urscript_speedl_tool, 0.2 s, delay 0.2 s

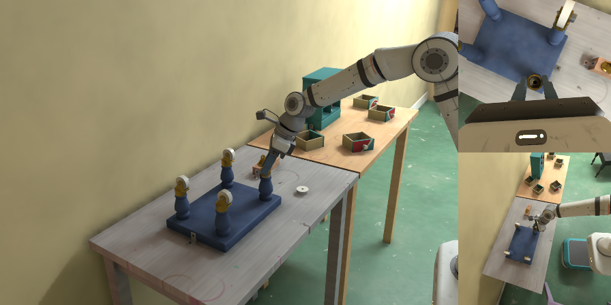R 87 571 1123, -44 90 6, 14 0 99, 31. Camera 710, -2 42 91, 100 4 0

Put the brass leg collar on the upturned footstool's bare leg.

speedl(in_tool([-0.016, -0.003, 0.035, 0.00, 0.00, 0.00]), a=5)
rq_move(255)
